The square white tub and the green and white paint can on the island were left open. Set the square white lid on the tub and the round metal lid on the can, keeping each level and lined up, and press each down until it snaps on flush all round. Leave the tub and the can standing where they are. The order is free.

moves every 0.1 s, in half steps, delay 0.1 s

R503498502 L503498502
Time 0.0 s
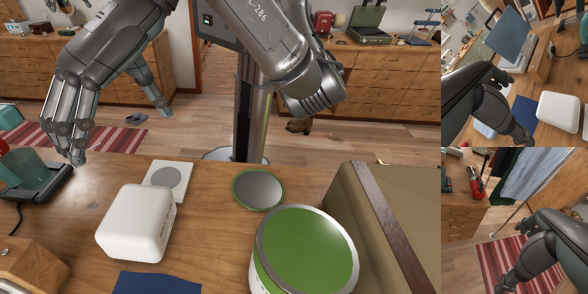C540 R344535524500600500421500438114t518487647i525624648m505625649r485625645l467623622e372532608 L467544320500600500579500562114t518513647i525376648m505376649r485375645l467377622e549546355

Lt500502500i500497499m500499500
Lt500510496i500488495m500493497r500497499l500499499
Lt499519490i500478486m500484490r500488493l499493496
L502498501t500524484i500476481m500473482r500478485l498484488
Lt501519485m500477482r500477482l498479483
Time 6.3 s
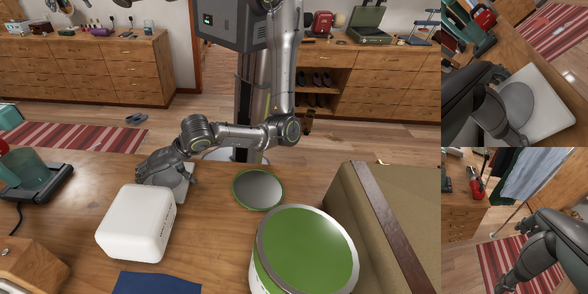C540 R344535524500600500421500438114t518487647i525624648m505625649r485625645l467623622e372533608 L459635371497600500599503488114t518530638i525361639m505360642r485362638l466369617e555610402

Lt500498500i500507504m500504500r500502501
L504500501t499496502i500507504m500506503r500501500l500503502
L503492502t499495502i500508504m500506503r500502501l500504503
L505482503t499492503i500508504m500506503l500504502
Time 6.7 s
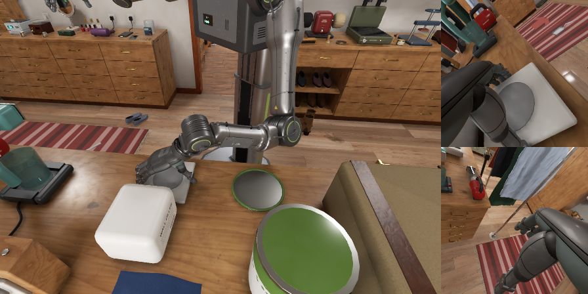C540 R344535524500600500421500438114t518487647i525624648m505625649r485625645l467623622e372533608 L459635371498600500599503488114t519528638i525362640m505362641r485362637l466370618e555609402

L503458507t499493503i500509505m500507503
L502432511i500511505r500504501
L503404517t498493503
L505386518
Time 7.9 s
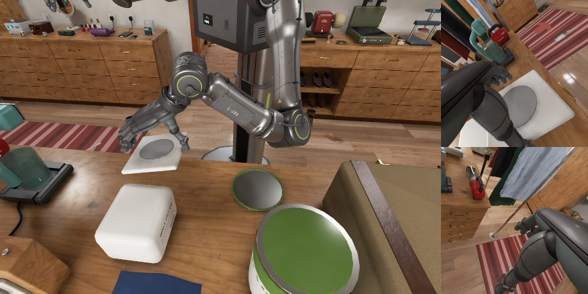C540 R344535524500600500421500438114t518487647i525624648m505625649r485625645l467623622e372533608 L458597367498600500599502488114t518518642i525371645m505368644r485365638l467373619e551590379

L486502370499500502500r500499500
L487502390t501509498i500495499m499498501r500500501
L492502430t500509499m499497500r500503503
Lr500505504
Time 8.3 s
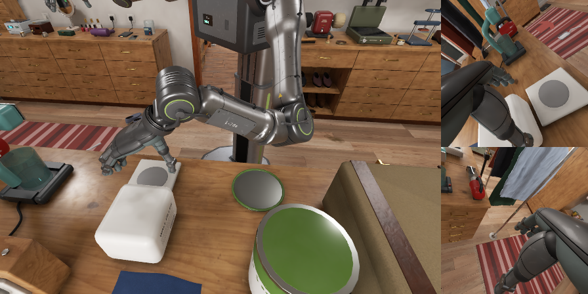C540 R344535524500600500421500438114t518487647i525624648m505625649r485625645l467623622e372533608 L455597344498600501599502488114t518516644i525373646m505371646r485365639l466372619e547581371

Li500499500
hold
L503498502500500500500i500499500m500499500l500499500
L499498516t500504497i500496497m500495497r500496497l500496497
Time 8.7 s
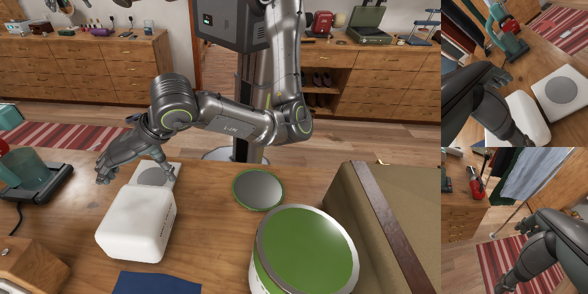C540 R344535524500600500421500438114t518487647i525624648m505625649r485625645l467623622e372532608 L455597342498600501599502488114t517518644i525371646m504370646r485369642l466372619e547580371

L493500539t500507496i500493495m500492495r500492495l500493495
L486502568t504510494i500490493m500490493r500493494l501494496
L483504590t500511494i500489492m500490492r500493494l500490492
L478514605t499511493i500489491m500490492r500493494l498489490
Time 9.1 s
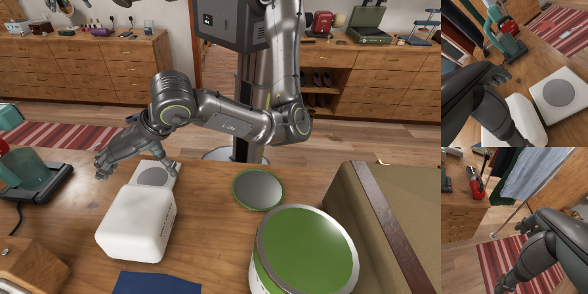C540 R344535524500600500421500438114t518487647i525624648m505625649r485625645l467623622e372533608 L453597349498600501599502488114t520528639i525361639m504361640r485362636l467366614e546585374

L478526613498500499500t498508492i500491492m500491492r500492493
L479554604t500504495m500495495r500491493l498494494
L484580585
L489604555t500500499
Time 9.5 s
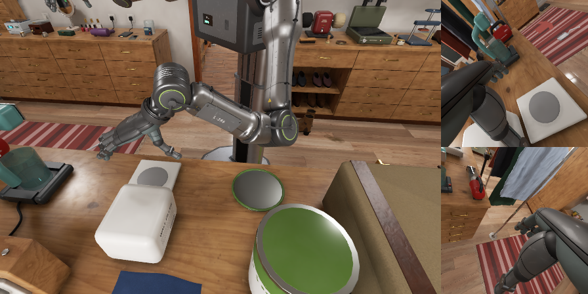C540 R344535524500600500421500438114t518487647i525624648m505625649r485625645l467623622e372533608 L450601364498600500599502488114t518538631i525351631m504351631r485353629l465356605e542593382

L496618528
L501620510t500501499
L503614502
L504598501
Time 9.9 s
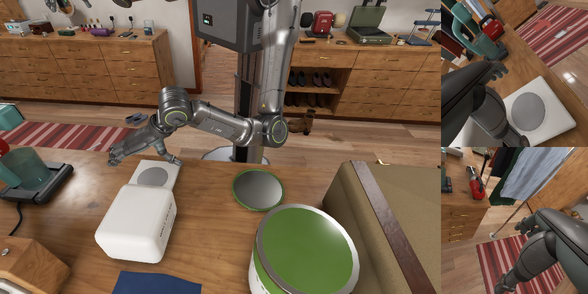C540 R344535524500600500421500438114t518487647i525624648m505625649r485625645l467623622e372533608 L448621371499600500599501488114t518538630i525351630m504351631r485350626l464355604e542606398

L504580501
L504560501
L502540501
L503524499
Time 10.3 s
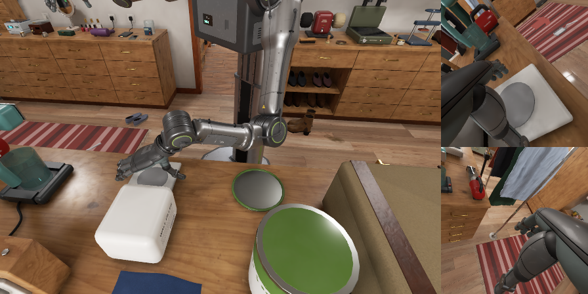C540 R344535524500600500421500438114t518487647i525624648m505625649r485625645l467623622e372533608 L448634371499600500599501488114t518538630i525351630m504351631r485350626l464355604e543609402

hold
hold
hold
L502494501t500499501r500501501l501502502
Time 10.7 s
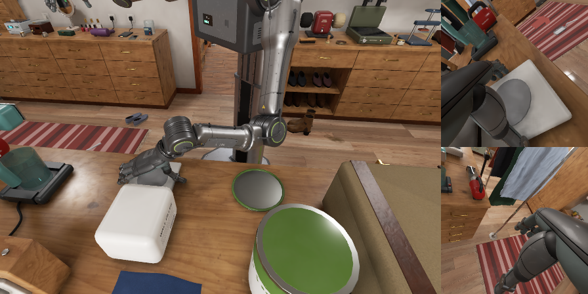C540 R344535524500600500421500438114t518487647i525624648m505625649r485625645l467623622e372533608 L448637371499600500599501488114t518538630i525351630m504351631r485350626l464355604e543610404

L502492501t500495506i500504504m500503504r500504504l502505505
Lt500491508i500507507m500507507r500508507l502507507
Lt500489507i500510508m500510508r500510508l501507506
Lt500491505i500511508m500511508r500510508l500506505
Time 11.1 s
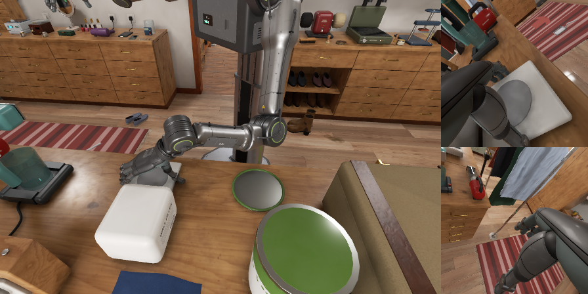C540 R344535524500600500421500438114t518487647i525624648m505625649r485625645l467623622e372533608 L448636371499600500599501488114t518532636i525355635m504356636r485356632l467363612e543610404

Lt500495504i500504503r500510507l499506504
Lt500499501i500503500m501501499r500502501l499498499
Lt500496501i500505501m501501498r500502501
Lt500489504i500506502m500502499
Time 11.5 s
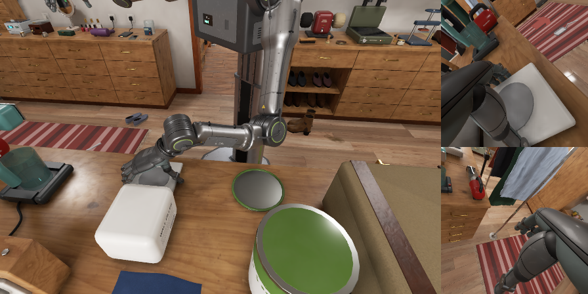C540 R344535524500600500421500438114t518487647i525624648m505625649r485625645l467623622e372533608 L448636371498600500599502488114t518530637i525361639m505361640r485362637l467370618e543610404

hold
Lt499488505i500511506m500507504r501503501l500501500
L500502500t499487505i500512506m500508504r501504501l500503502
L502496501t499486505i500512506m500508504l500503502
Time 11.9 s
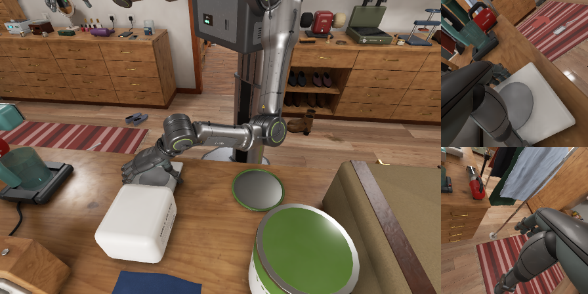C540 R344535524500600500421500438114t518487647i525624648m505625649r485625645l467623622e372533608 L448635371498600500599502488114t518527639i525362640m505362641r485362638l467372619e543610403

L503488502r500502501
L505476503m500506502r500502500
L504466505
L504462508
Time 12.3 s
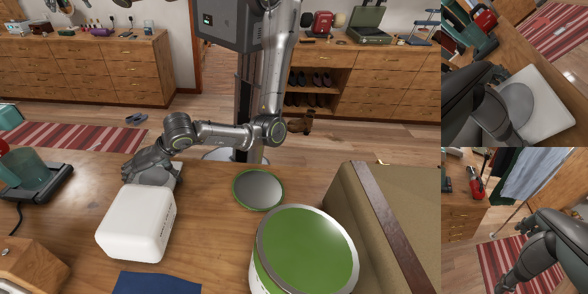C540 R344535524500600500421500438114t518487647i525624648m505625649r485625645l467623622e372533608 L448633372498600500599502488114t519526640i525362641m505362641r485362637l468374621e543609403

L504468508
L504478505t498487504m500507502r500501500
hold
hold
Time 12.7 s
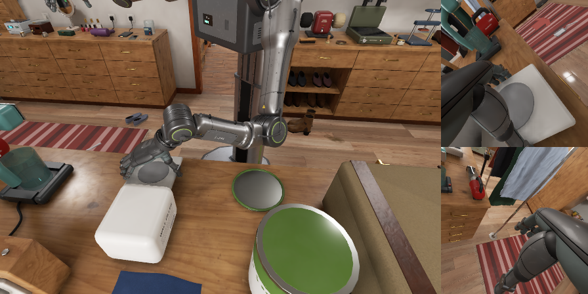C540 R344535524500600500421500438114t518487647i525624648m505625649r485625645l467623622e372533608 L448629373498600500599502488114t518525640i525362640m505362641r485361636l468374621e543609401

hold
L502480504
L503458507
L504428512
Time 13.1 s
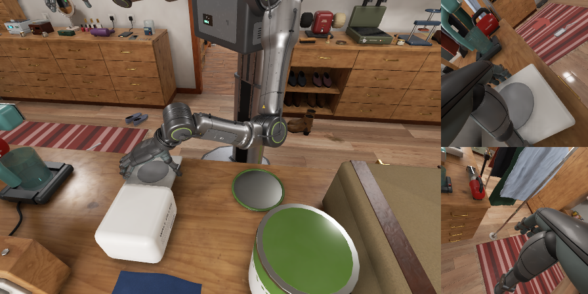C540 R344535524500600500421500438114t518487647i525624648m505625649r485625645l467623622e372533608 L448628373499600500599501488114t518525640i525362640m505362641r485361636l468374621e543609401

L504408515
L505390518
L506380513
L506382494
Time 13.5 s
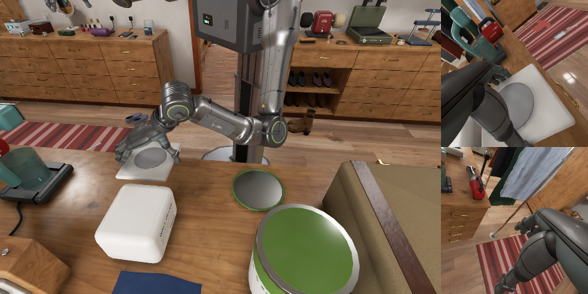C540 R344535524500600500421500438114t518487647i525624648m505625649r485625645l467623622e372533608 L449613375498600500599502488114t518525640i525362640m505362641r485361636l468374621e541605396

L509396465
L510430427
L513462398502500501500
L513488379
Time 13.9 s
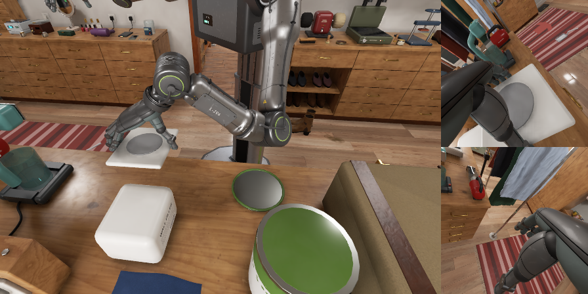C540 R344535524500600500421500438114t518487647i525624648m505625649r485625645l467623622e372533608 L449597369498600500599501488114t518525640i525362640m505362641r485361636l468374621e540595384

L512498374
L512502371
L511504372t497487504i500511504r501503501
L511502380
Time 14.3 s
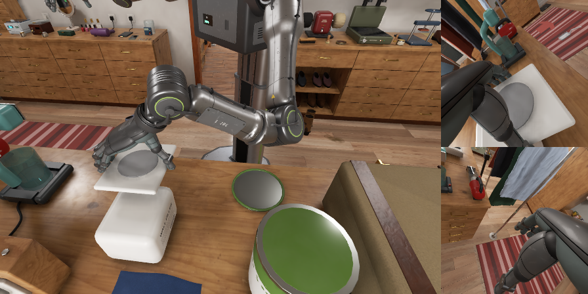C540 R344535524500600500421500438114t518487647i525624648m505625649r485625645l467623622e372533608 L451597349498600501599502487114t518525640i525362640m505362641r485361636l468374620e543585375

L511504390499498502500
L510502410
L508502431
L506500458
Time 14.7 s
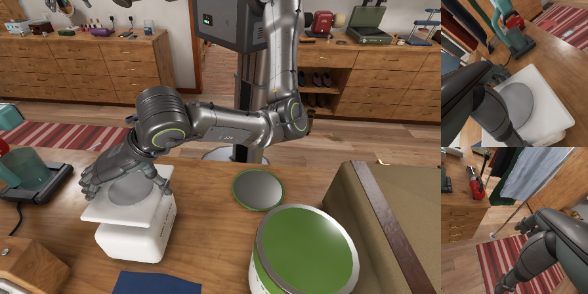C540 R344535524500600500421500438114t518487647i525624648m505625649r485625645l467623622e372532608 L452598331498600501599503488114t517525640i525362640m505362641r485361636l468374620e542577369

L503498481
hold
Lt499487504r500503501
hold
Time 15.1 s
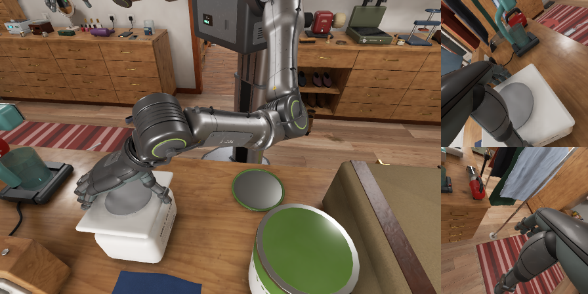C540 R344535524500600500421500438114t518487647i525624648m505625649r485625645l467623622e372532608 L453598327497600501599503488114t517525640i525362640m505362641r485361636l468374620e542574368

hold
hold
L502512501t499484505i500513505m500508502r500504501
L502526501t499477507i500517506m500510502r500505502
L503538502t499476507
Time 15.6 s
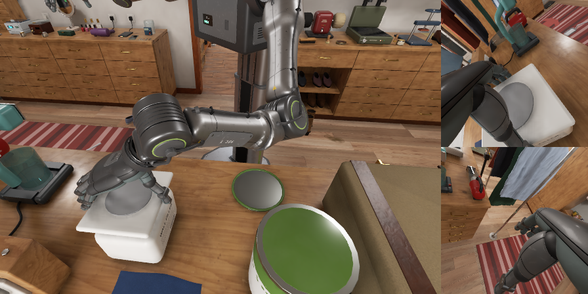C540 R344535524500600500421500438114t518487647i525624648m505625649r485625645l467623622e372532608 L452600327497600501599503488114t518525640i525362640m505362641r485362636l467374620e542575368

L503540502
L503534502t500475507
L502528501
L503522502
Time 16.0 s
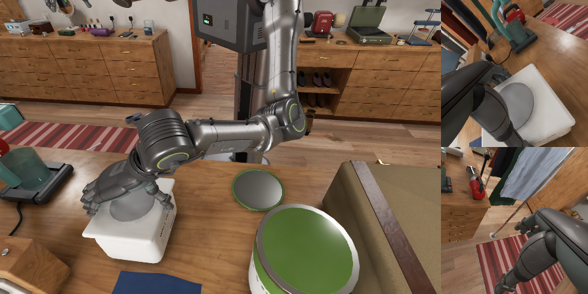C540 R344535524500600500421500438114t518487647i525624648m505625649r485625645l467623622e372532608 L453606327497600501599503488114t518525640i525362640m505362641r485362637l467374620e542578370

L503520502
L507522504
L507528504
L507536504
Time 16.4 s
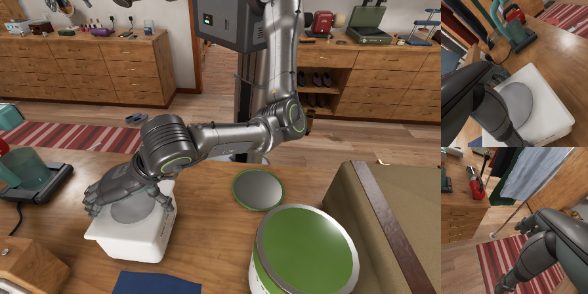C540 R345535524500600500421500438114t518487647i525624648m505625649r485625645l467623622e372532608 L453607327496600500599504488114t518525640i524361640m504362641r485362637l467374620e542579370

L507542504t501475507i500519507m501511503r501504501
L507542504
L507540504
hold
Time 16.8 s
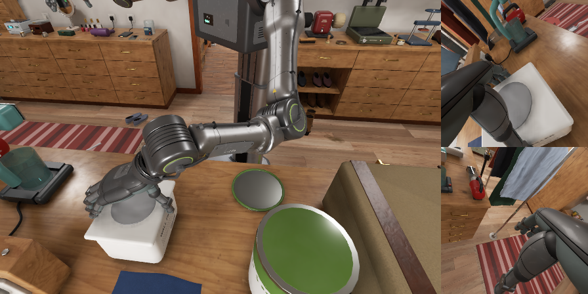C540 R345535525500600500421500438114t518487647i525624648m505625649r485625645l467623622e372533608 L453607327496600499599504488114t516525640i524361640m504362641r484361636l467373620e542579371

L507536504r501503501
L506524502
L503512499
L501502498
L500494500
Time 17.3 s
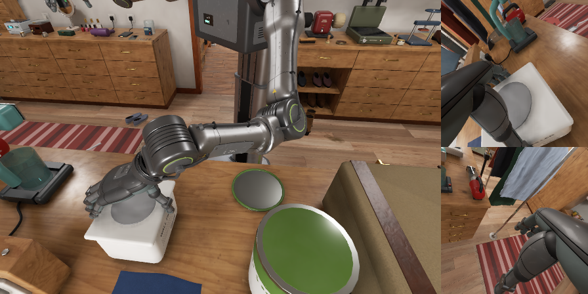C540 R344535524500600500421500438114t518487647i525624648m505625649r485625645l467623622e372533608 L453607327496600500599504488114t517525640i524361640m504362641r485361636l467373620e542579371

L500494500
hold
hold
hold
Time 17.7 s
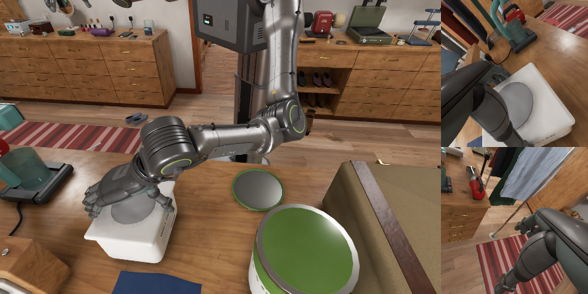C540 R344535524500600500421500438114t518487647i525624648m505625649r485625645l467623622e372533608 L453607327496600501599504488114t519525640i525361640m505362641r485361636l467373620e542579370

hold
hold
Lt500487505i500509504m500505502r500501501l500499500
Lt500500499i500500501m500500501r499500500
Lt499500500i500500499m500500499r500499499
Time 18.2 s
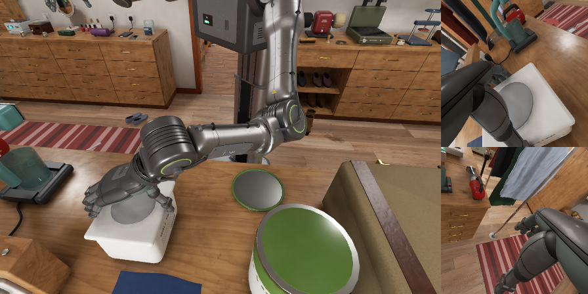C540 R344535524500600500421500438114t518487647i525624648m505625649r485625645l467623622e372532608 L453607327496600501599504488114t518525640i525361640m505362642r485361636l467373620e542579370

Lt498500500i500500499m500500499l500499499
Lt498501499i500500499m500499498r500499499l500498499
Lt503502499r500499499
Lt500505497i500496496m500495496r500495496l500496497
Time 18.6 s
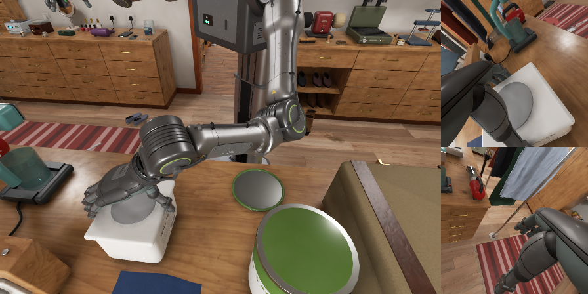C540 R344535524500600500421500438114t518487647i525624648m505625649r485625645l467623622e372532608 L453607327497600501599503488114t518527639i525359639m505360640r485360635l467372619e542579370

Lt497509494i500492493m500493494r500492493l500493495
Lt497508492i500493494m500494494r500492493l499489491
Lt500503496i500497497r500496497
Lr500500501
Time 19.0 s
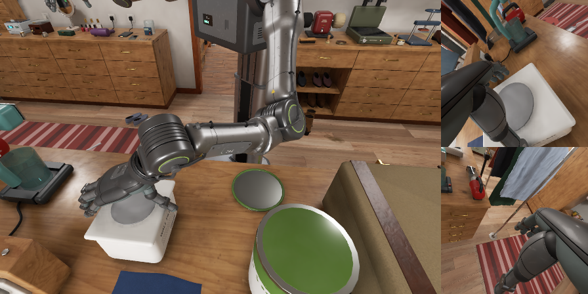C540 R344535524500600500421500438114t518487647i525624648m505625649r485625645l467623622e372532608 L452607327497600500599503488114t517538631i525352632m505353633r485351627l467363612e542578370

Lr500501501l499495495
L503492502l499495495
L503482502
L502466501
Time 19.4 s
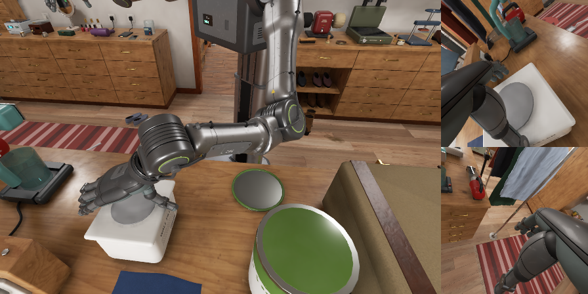C540 R344535524500600500421500438114t518487647i525624648m505625649r485625645l467623622e372532608 L452606327497600501599503488114t518536631i525352632m505352633r485352628l465357606e542578370

L502450501
L502444501
L502448501
L502460501
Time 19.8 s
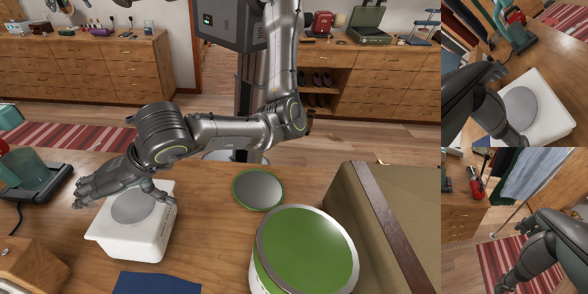C540 R344535524500600500421500438114t518487647i525624648m505625649r485625645l467623622e372532608 L452599327497600500599503488114t518536631i525352632m505352633r485352628l465356605e542575368

hold
hold
hold
hold
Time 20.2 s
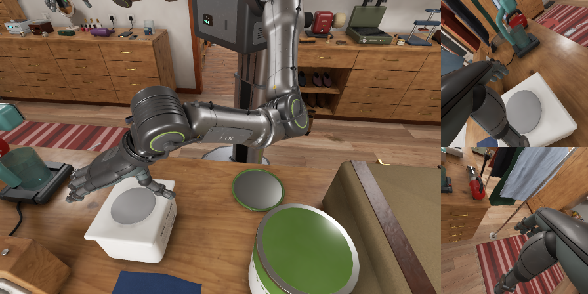C540 R344535524500600500421500438114t518487647i525624648m505625649r485625645l467623622e372532608 L452596327497600500599503488114t518536631i525352632m505352633r485352628l465356605e541573367

R503494502 L502494501
R503484502e497494491 L502484501e493484500
R503466502e497476491 L502466501e493468500
R503446502e496460488 L503446502e493450500
R503434502e493450486 L503434502e492442497
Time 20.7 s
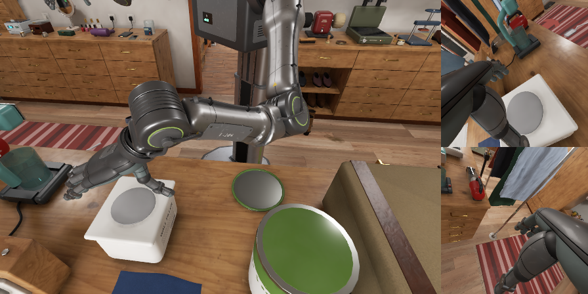C540 R344531524500600500421500438114t518487647i525624648m505625649r485625645l467623622e372528608 L452591327497600501599503488114t518536631i525352632m505352633r485352628l465356605e541569367

R503436502e494450487 L503436502e492442497
R502440501e494452487 L502440501e491442499
R502444501e496454488 L502442501e493444500
R502444501e496454488 L502444501e493444500
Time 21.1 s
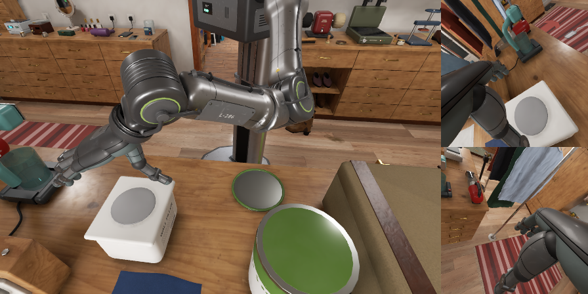C540 R344522524500600500421500438114t518487647i525624648m505625649r485625645l467623622e372521608 L452582327497600501599503488114t518536631i525352632m505352633r485352628l465356605e541562367

R503444502e497454491 L502444501e493444500
R503444502e497454491 L503444502e493446500
R503452502e498458492 L503452502e493450503
R503466502e499472494 L503466502e492460504
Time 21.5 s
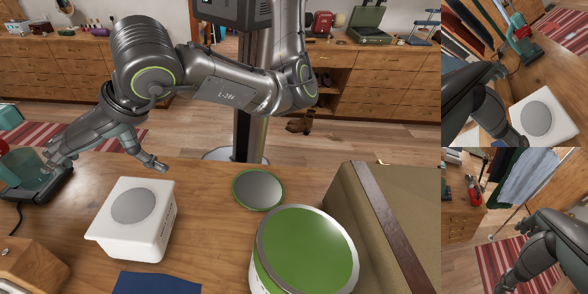C540 R344513524500600500421500438114t518487647i525624648m505625649r485625645l467623622e372512608 L452573327497600501599503488114t518536631i525352632m505352633r485352628l465356605e541553366

hold
hold
R502498501
hold
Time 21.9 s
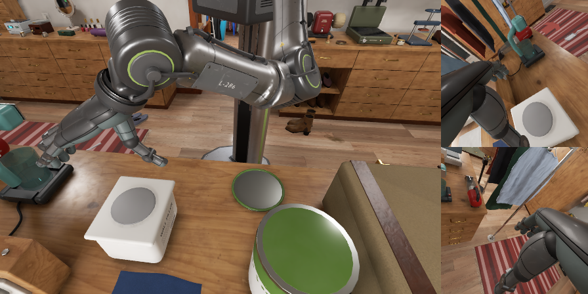C540 R344510524500600500421500438114t518487647i525624648m505625649r485625645l467623622e372508608 L452571327497600501599503488114t518536631i525352632m505352633r485352628l465356605e541548367

L503498499
hold
L506500502t500499502i500503502m500502502r500502502l501503503
L518504509500492500500t500495505i500506505m500505505r500505505l501506506
L534512518500484500500t500491506i500509507m500508507r500508507l501508508
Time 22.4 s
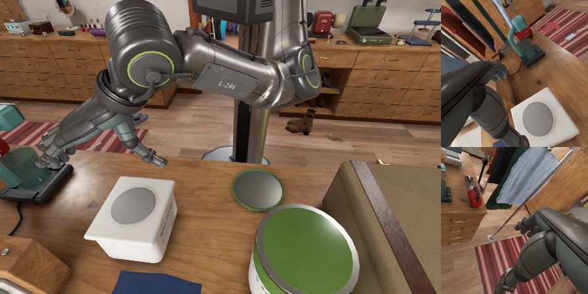C540 R344510524500600500421500438114t518487647i525624648m505625649r485625645l467623622e372507608 L453571327497600501599503488114t518535633i525354633m505354634r485353630l466358607e542549367

L554524527501472498500t500489507i500510508m500510508r500510508l501509508
L570532532502464497500i500511508m500511508r500511507l501510508
L582536536502458497500i500511507m500511507r500511507l500510507
L586538541502454497500t500498501i500511506m500511506r500511506l500509506
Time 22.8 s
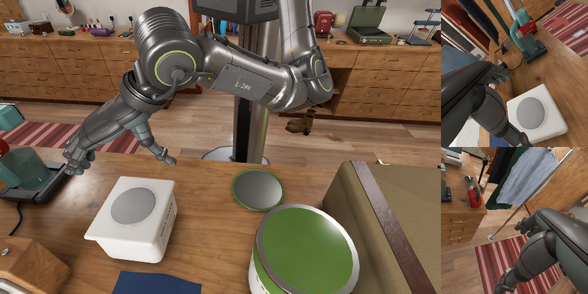C540 R344510524500600500421500438114t518487647i525624648m505625649r485625645l467623622e372507608 L461575331499600501600501504114t518523641i525367643m505366644r485366639l467370618e556554370

L586540541502454497500t500497502i500510505m500511504r500511504l500508505
L586540541504454498500t500495503i500511503m500511502r500511502l500508505
L586540541504454498500t500492504i500510501m500510500l500507504
L586540541504454498500t500490504i500505500m500505500r500506500
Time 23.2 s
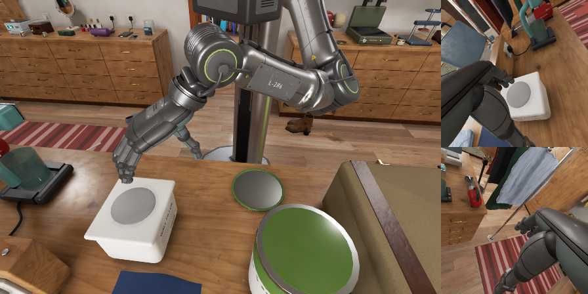C540 R344510524500600500421500438114t518487647i525624648m505625649r485625645l467623622e372508608 L475581338500600502595500530114t518519644i525382650m505381649r485380645l467381625e574558376

L588542542503454495500t500489503i500502500m500503500
L588540542503454495500t500490502
L588540542503454495500t500496501
L586540541503454495500t500493501i500503500m500502500
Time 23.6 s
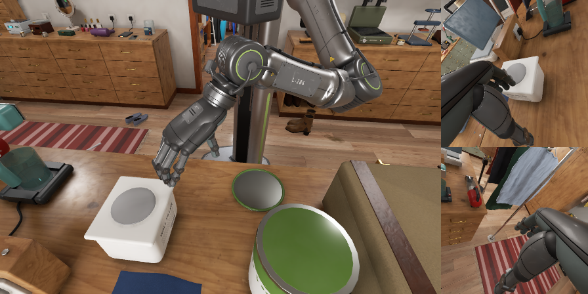C540 R344510524500600500421500438114t518487647i525624648m505625649r485625645l467623622e372508608 L489588344501600503584497554102t518506648i525385649m505385649r485384644l467384626e589559383

L586542541503454495500t500498500i500500499m499500500
L587542539503454495500t500496500i500501500m500501500
L588544537502454497500t500501500i500498500m500499500
L590550534502454497500
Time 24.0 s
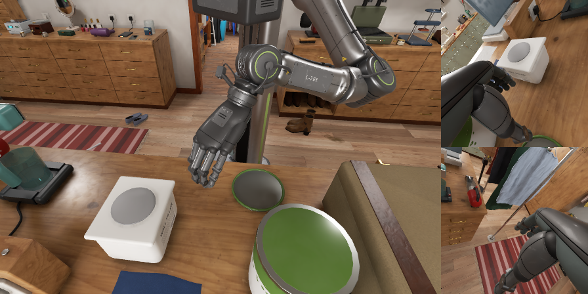C540 R344510524500600500421500438114t518487647i525624648m505625649r485625645l467623622e372508608 L501595350502600505569495572098t518502648i525386649m505386649r485384644l467384626e599560389

L595560527503454495500
L595570520503454495500
L593574509503458495500
L583574502502464497500
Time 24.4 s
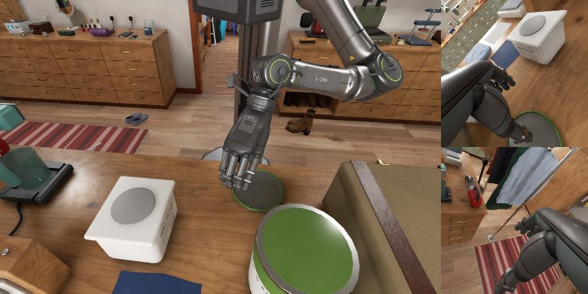C540 R344510524500600500421500438114t518487647i525624648m505625649r485625645l467623622e372508608 L516604355502600508548492587100t518503648i525385649m505385649r485384644l467384626e609562399

L569564498502472497500
L553550497499480497500
L531528497499488497500
hold
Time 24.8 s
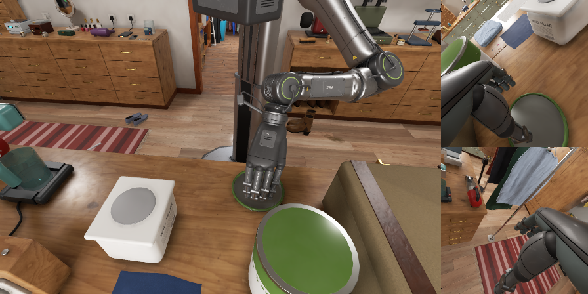C540 R344510524500600500421500438114t518487647i525624648m505625649r485625645l467623622e372508608 L528615355502600509531491594100t518503648i525385649m505385649r485385644l467384626e615563407

L504502501
hold
hold
L502498501
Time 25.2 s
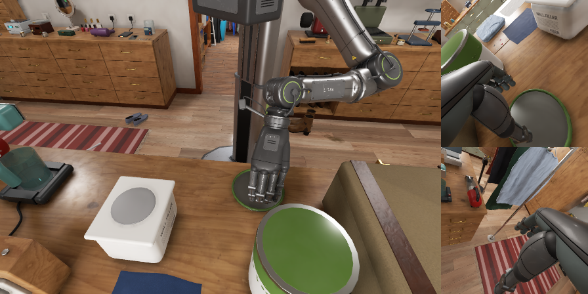C540 R344510524500600500421500438114t518487647i525624648m505625649r485625645l467623622e372508607 L529617354503600509529490595100t518503648i525385649m505385649r485385644l467384626e616564408

hold
L500502500
L499516494
L497534491
L497550491500498500500
L497560491
